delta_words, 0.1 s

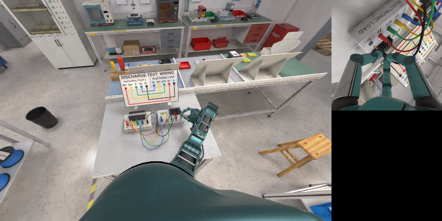R 119 675 489, -64 54 55, -41 -84 35, 6, tips 0 -20 152, 6 4 150, -6 3 150. Base. Camera 791, 0 79 61, 100 0 0

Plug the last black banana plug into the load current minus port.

R right 1 down 4 near 1 tipaway 1 tipleft 1 close 6i493496496m507496495 B500500500
